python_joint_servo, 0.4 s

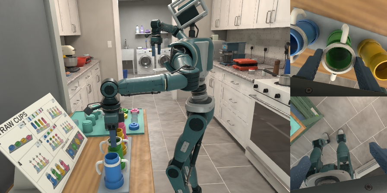R joints 127 46 -92 121 -55 98 -103, 316 -156 371, 0 0 -100, 0 -100 0, 110. L joints 107 115 -106 82 -97 88 -3, 189 694 131, 0 0 -100, 48 -87 0, 59. Torso joints 472. Base. Camera -205 1281 522, 38 -87 -30, -92 -39 -3
right.servo_j([2.222, 0.811, -1.601, 2.107, -0.953, 1.714, -1.805])
right.gripper.move(0.110)
left.servo_j([1.868, 2.003, -1.848, 1.430, -1.693, 1.544, -0.048])
left.gripper.move(0.059)
torso.move(0.472)
base.move(0.000, 0.000, 0.000)

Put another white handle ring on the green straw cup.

left.servo_j([1.897, 2.005, -1.893, 1.425, -1.702, 1.523, -0.050])
left.gripper.move(0.044)
